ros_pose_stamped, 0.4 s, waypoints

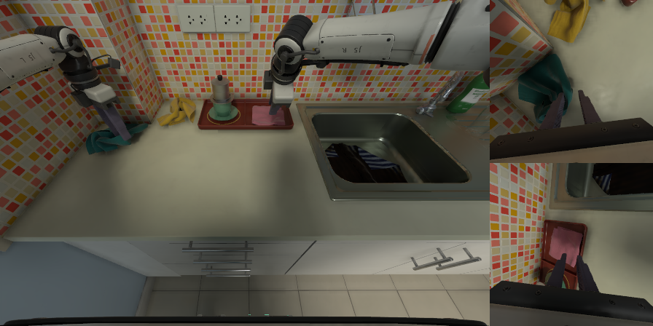R 679 -94 109, 52 0 -85, -85 0 -52, 25. L 609 413 51, -1 0 -100, -49 -87 1, 36. Base. Head 0 49. Camera 148 0 428, 66 0 -75, 0 -100 0
right_pose: {position: {x: 0.6790, y: -0.0935, z: 0.1093}, orientation: {x: -0.681, y: 0.680, z: -0.192, w: 0.192}}
right_gripper: {position: 0.0250}
left_pose: {position: {x: 0.6092, y: 0.4132, z: 0.0507}, orientation: {x: 0.967, y: -0.254, z: -0.005, w: 0.003}}
left_gripper: {position: 0.0358}
base: {forward: 0.0000, left: 0.0000, turn_left: 0.000}
head: {pan: 0.001, tilt: 0.851}

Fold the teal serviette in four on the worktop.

right_pose: {position: {x: 0.6791, y: -0.0936, z: 0.1092}, orientation: {x: -0.681, y: 0.680, z: -0.192, w: 0.192}}
left_pose: {position: {x: 0.6098, y: 0.4141, z: 0.0247}, orientation: {x: 0.967, y: -0.254, z: -0.004, w: 0.003}}
base: {forward: 0.0000, left: -0.0001, turn_left: 0.000}
head: {pan: 0.001, tilt: 0.848}
